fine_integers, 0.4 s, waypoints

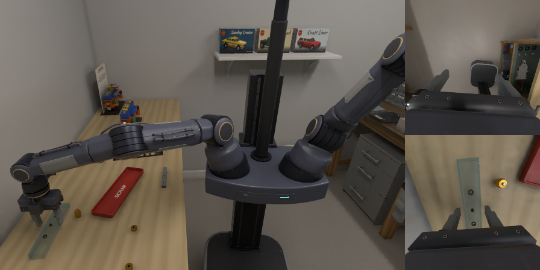R 315 -750 40, 0 0 -100, -17 99 0, 57. L 495 237 321, 0 0 -100, 0 -100 0, 110. Base. Camera 886 -202 697, -88 -5 -47, -6 100 1
31528,-74962,4040,-2668,31292,-3,5699,49480,23670,32117,-31410,-1,23,11000,0,0,0

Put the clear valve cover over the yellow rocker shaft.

31561,-74967,1911,-2793,31346,51,5699,49474,23673,32115,-31417,-2,21,11000,-34,-4,0
